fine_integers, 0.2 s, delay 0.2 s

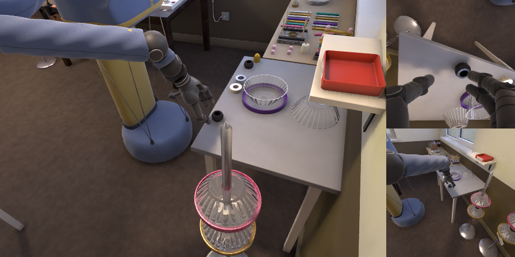R 694 -340 832, 31 30 -90, -43 89 15, 66, tips 0 -45 177, 15 43 178, -15 43 178. Base. Camera 1082 -972 1500, -42 56 -71, 85 51 -10
69392,-34048,83224,-5671,26904,3324,6593,0,-4499,17699,1517,4343,17764,-1517,4346,17777,0,0,0

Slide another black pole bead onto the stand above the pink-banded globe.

68992,-29839,81419,-8003,25920,2052,6597,0,-4507,17734,1517,4378,17769,-1517,4382,17781,2,0,4
